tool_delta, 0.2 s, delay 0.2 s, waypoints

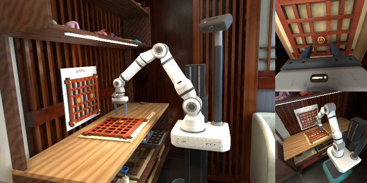R -140 375 1415, 0 100 0, -95 0 31, 62. Base. Camera 455, -1 15 99, 100 5 0

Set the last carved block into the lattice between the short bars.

R500500501500499500500 B476500500
